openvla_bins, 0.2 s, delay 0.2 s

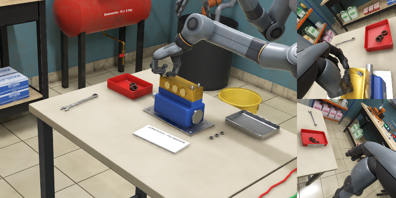R 179 -335 1959, -5 90 43, -100 -6 0, 96, tips 17 -13 122, 29 106 123, 6 107 125, -18 107 121. L 53 -77 1682, -4 90 44, 98 13 -16, 3, tips 17 -32 108, 25 -59 109, 6 -44 75, -13 -40 67. Base. Camera 787, 5 -90 -43

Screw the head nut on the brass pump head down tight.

128 128 128 128 128 128 255 128 128 128 128 128 128 128 128 128 128 128 128 128 128 128 127 135 131 0 129 117 124 127 137 123 128 128 125 128 128 126 128 128 128
